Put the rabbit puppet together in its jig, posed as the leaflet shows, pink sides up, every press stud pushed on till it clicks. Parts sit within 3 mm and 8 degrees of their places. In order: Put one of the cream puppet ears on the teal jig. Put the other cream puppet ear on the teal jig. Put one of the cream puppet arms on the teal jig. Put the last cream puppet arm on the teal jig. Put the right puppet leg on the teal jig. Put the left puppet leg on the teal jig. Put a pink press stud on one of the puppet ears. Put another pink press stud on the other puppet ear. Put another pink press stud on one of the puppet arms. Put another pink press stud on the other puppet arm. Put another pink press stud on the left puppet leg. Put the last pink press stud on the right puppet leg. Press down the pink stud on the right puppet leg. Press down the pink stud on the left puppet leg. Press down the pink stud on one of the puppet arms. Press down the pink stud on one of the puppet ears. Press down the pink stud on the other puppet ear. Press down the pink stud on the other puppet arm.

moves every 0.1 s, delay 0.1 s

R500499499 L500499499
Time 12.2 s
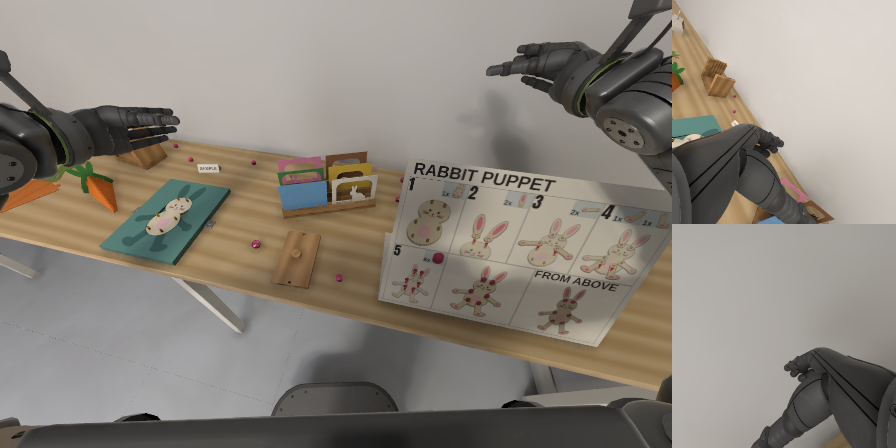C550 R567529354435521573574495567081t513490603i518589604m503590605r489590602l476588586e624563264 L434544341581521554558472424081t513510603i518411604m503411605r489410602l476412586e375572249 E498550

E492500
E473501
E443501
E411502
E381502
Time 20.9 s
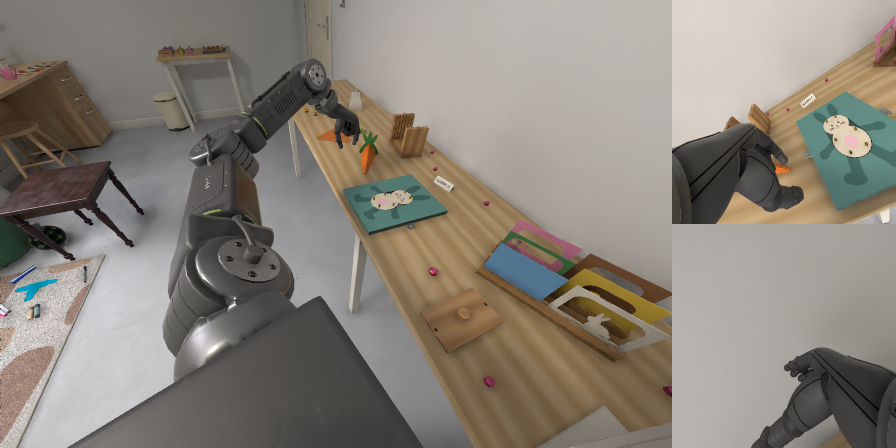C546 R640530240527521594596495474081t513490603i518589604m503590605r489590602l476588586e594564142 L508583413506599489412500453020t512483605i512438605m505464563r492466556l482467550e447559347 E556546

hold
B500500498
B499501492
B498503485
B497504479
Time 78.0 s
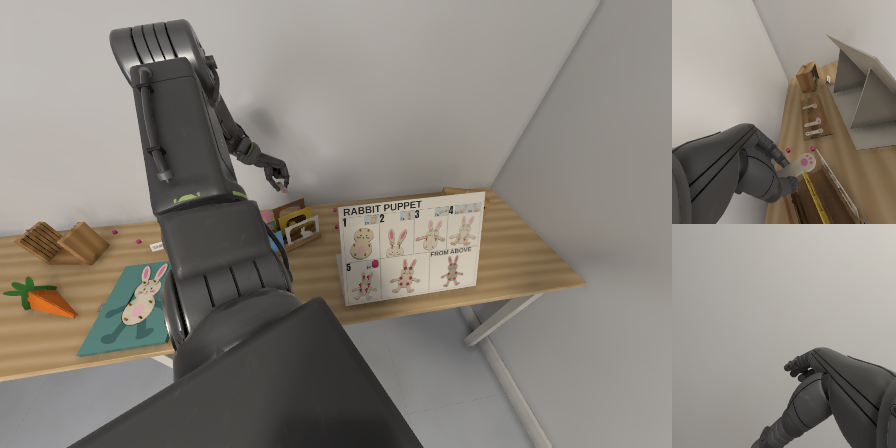C546 R641530240527521594596494473081t513490603i518589604m503590605r489590602l476588586e596564143 L458610395515597481419501441004t513471604i513448605m506463553r492464547l482465543e447520339 E556546

B494501509
B488503518
B477506534
B467508549
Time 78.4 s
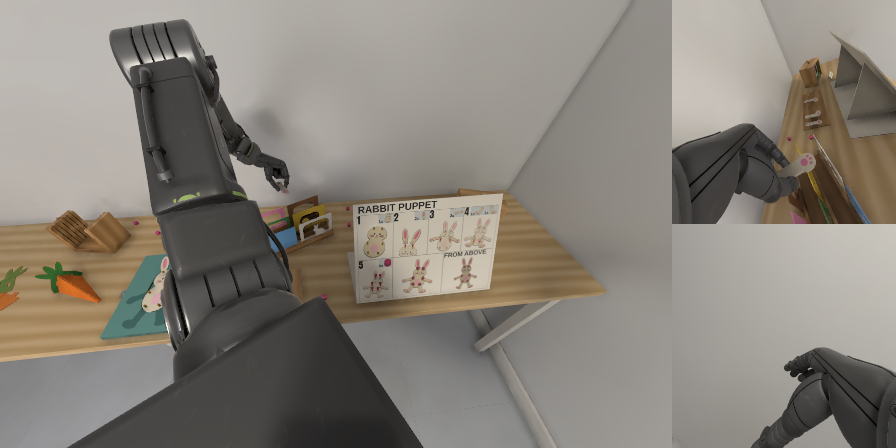C546 R640531240527521594596495474081t513490603i518589604m503590605r489590602l476588586e593564142 L457610395514597481419500441004t513471604i513448605m506463553r492464547l482465543e444520338 E556546

B459509560
L495499498 B453510568
B449511572
B449510573
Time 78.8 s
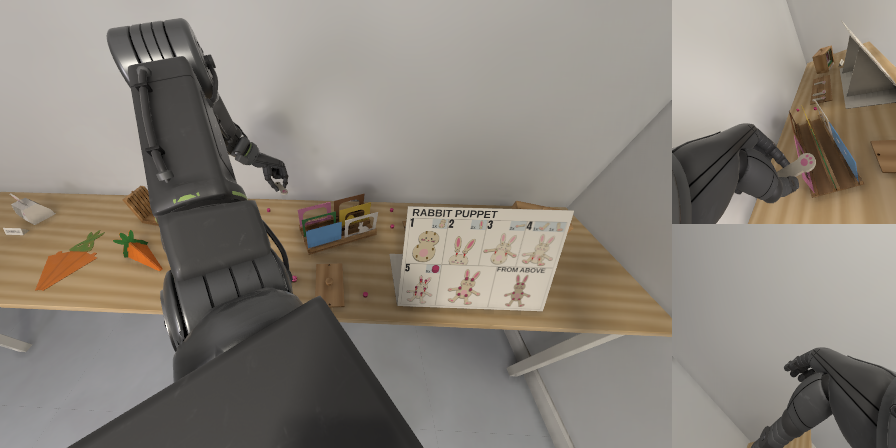C546 R640530239527521594596494474081t513490603i518589604m503590605r489590602l476588586e594563141 L457610395515597481419500441004t513471604i513448605m506463553r492464547l482465543e446520338 E556546

B452509570
B458509563
B465508552
B474506539
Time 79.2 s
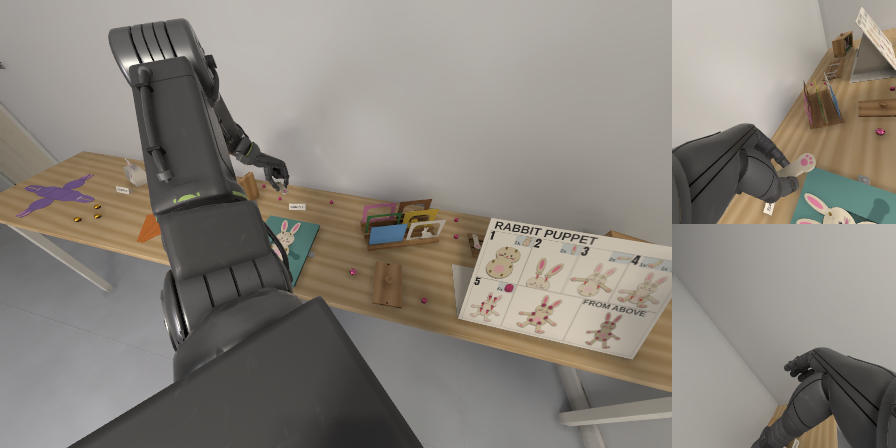C546 R641530240527521594596494473081t513490603i518589604m503590605r489590602l476588586e595564142 L458610395515597481419501441004t513471604i513448605m506463553r492464547l482465543e447520338 E556546

B484504524
hold
hold
hold
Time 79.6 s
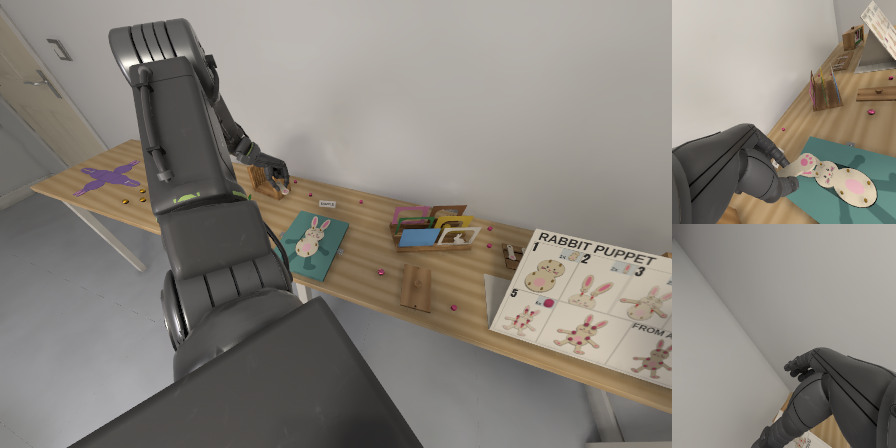C546 R641530240527521594596494473081t513490603i518589604m503590605r489590602l476588586e596564143 L458610395515597481419501441004t513471604i513448605m506463553r492464547l482465543e447520339 E556546

hold
hold
hold
hold
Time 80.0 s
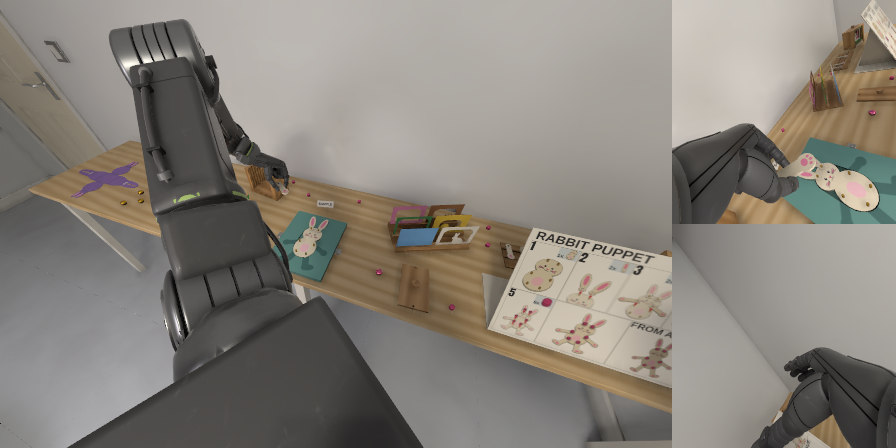C546 R640531240527521594596495474081t513490603i518589604m503590605r489590602l476588586e594564142 L457610395514597481419500441004t513471604i513448605m506463553r492464547l482465543e445520338 E556546

hold
L506507495500499500500
L511517491500498500500
L520531484500496500500
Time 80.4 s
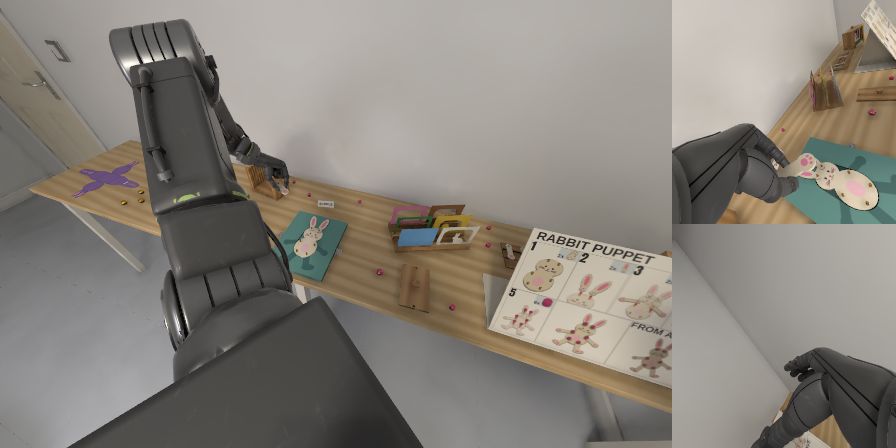C546 R641531240527521594596495474081t513490603i518589604m503590605r489590602l476588586e595564142 L457610395514597481419500441004t513471604i513448605m506463553r492464547l482465543e446520338 E556546

L527543480500494500500
L534552475500493500500
L538558473500492500500
L540560471500492500500
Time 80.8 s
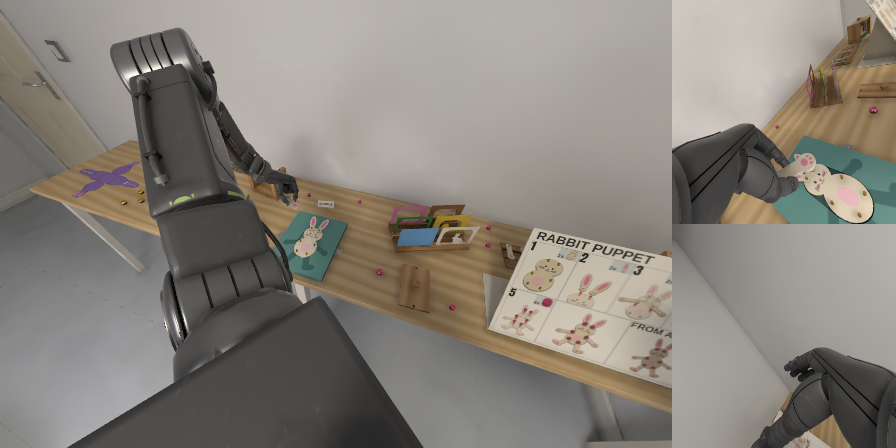C546 R640530240527521594596495474081t513490603i518589604m503590605r489590602l476588586e595564142 L465623390516597481423500436004t513471604i513448605m506463553r492464547l482465543e444523339 E556546

L539560471500492500500
L535554473500493500500
L531546477500494500500
L523532483
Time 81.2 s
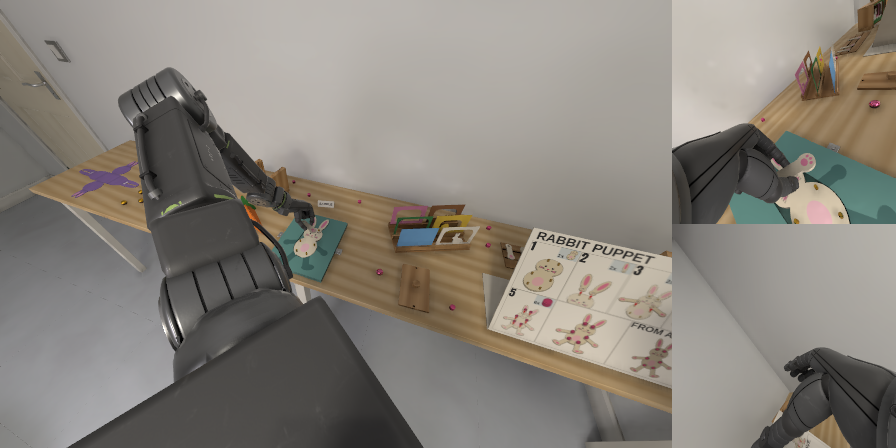C546 R640530240527521594596495474081t513490603i518589604m503590605r489590602l476588586e594564142 L478642381517597483429500430004t513471604i513448605m506463553r492464547l482465543e437536340 E556546

L515520488500498500500
L508511493
hold
L501502498500499500500
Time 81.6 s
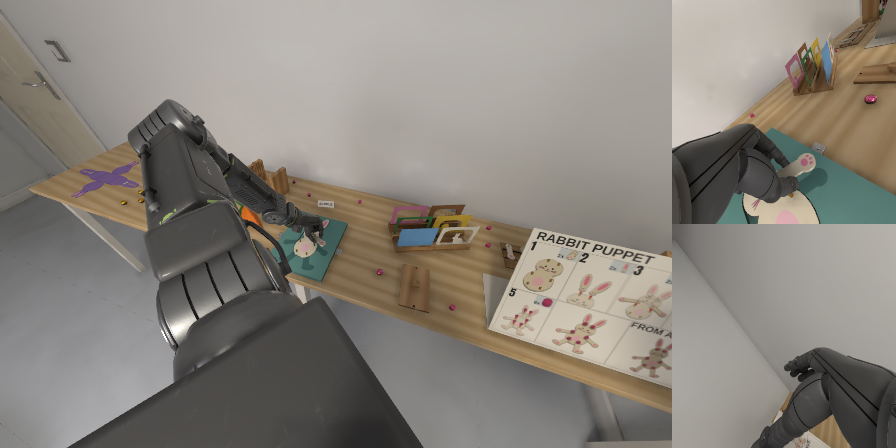C546 R641530240527521594596495474081t513490603i518589604m503590605r489590602l476588586e595564142 L484651377518597483431500427004t513471604i513448605m506463553r492464547l482465543e434546340 E556546

hold
hold
hold
hold
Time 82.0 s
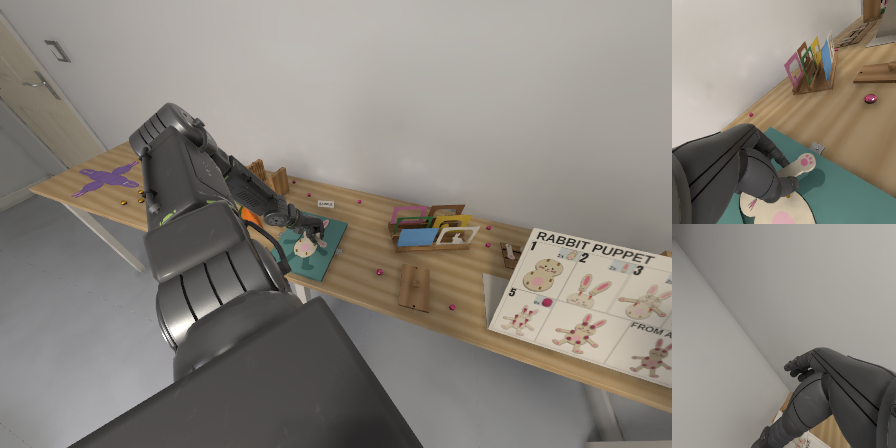C546 R640530240527521594596495474081t513490603i518589604m503590605r489590602l476588586e595564142 L484652376518597483432500427004t513471604i513448605m506463553r492464547l482465543e434546340 E556546

L499506499
L499512498500499500500
L499518498500498500500
L499519498
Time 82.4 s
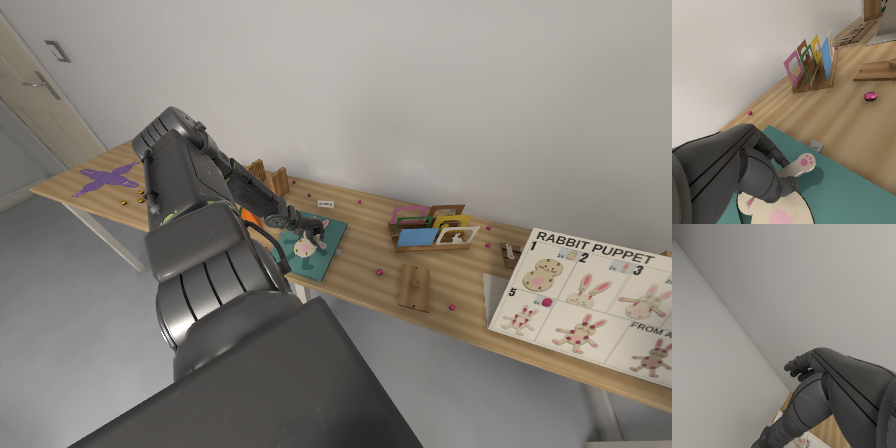C546 R640530240527521594596495474081t513490603i518589604m503590605r489590602l476588586e594564142 L484654376518597483432500426004t513471604i513448605m506463553r492464547l482465543e434548340 E556546

L500516498501498500500
L499512498
L499507499
L499504500
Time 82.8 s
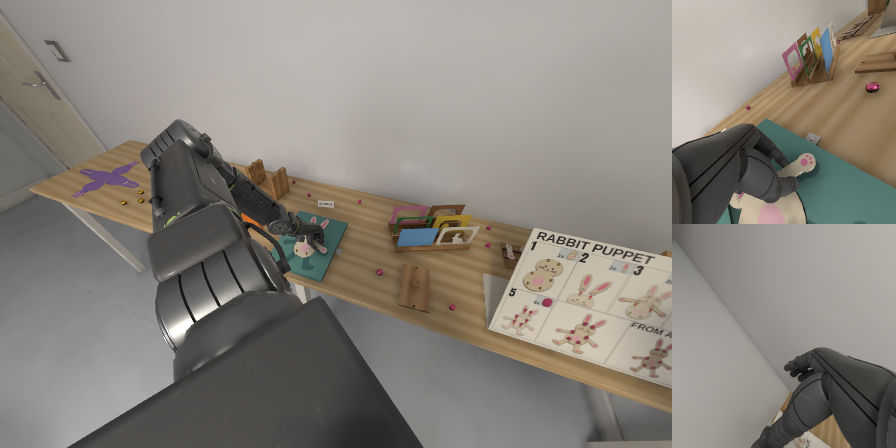C546 R640530240527521594596495474081t513490603i518589604m503590605r489590602l476588586e595564142 L484659376518597484434500425004t513471604i513448605m506463553r492464547l482465543e434553340 E556546

hold
L501500500
L501500499
L500500498
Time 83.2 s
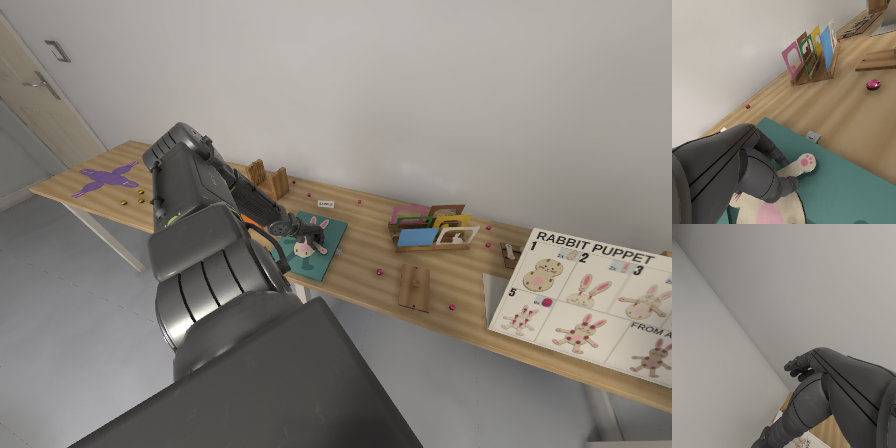C546 R640530240527521594596495474081t513490603i518589604m503590605r489590602l476588586e595564142 L484660376518597484434500425004t513471604i513448605m506463553r492464547l482465543e434554341 E556546

hold
L498500498
hold
L499500500
